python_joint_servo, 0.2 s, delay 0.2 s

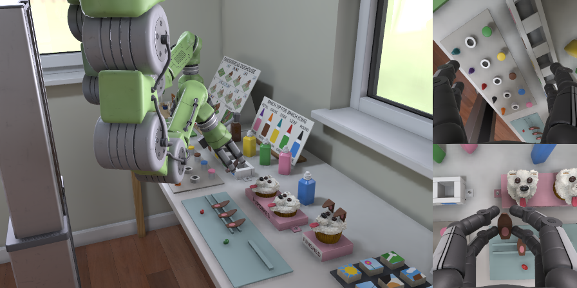R joints -59 -10 53 63 119 110 -69, 420 159 118, 50 -1 -87, -2 -100 0, 13, tips 18 -15 146, 18 15 146, -18 17 147, -18 -17 147. L joints 46 2 68 39 126 140 -130, 415 539 167, 0 0 -100, 86 -50 0, 126, tips 18 74 147, 18 -74 147, -18 -74 147, -18 74 147. Torso joints 787. Base. Camera -33 -890 639, 33 87 -37, 93 -36 -2
right.servo_j([-1.033, -0.167, 0.919, 1.107, 2.070, 1.922, -1.212])
right.gripper.move(0.013)
right.move_thumb(0.018, -0.015, 0.146)
right.move_index(0.018, 0.015, 0.146)
right.move_middle(-0.018, 0.017, 0.147)
right.move_ring(-0.018, -0.017, 0.147)
left.servo_j([0.796, 0.032, 1.185, 0.684, 2.205, 2.439, -2.262])
left.gripper.move(0.126)
left.move_thumb(0.018, 0.074, 0.147)
left.move_index(0.018, -0.074, 0.147)
left.move_middle(-0.018, -0.074, 0.147)
left.move_ring(-0.018, 0.074, 0.147)
torso.move(0.787)
base.move(0.000, 0.000, 0.000)

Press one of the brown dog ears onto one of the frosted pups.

right.servo_j([-1.097, -0.200, 0.770, 1.168, 1.831, 1.586, -0.885])
right.gripper.move(0.014)
right.move_middle(-0.018, 0.006, 0.143)
right.move_ring(-0.018, -0.005, 0.143)
left.servo_j([0.796, 0.032, 1.184, 0.685, 2.206, 2.438, -2.261])
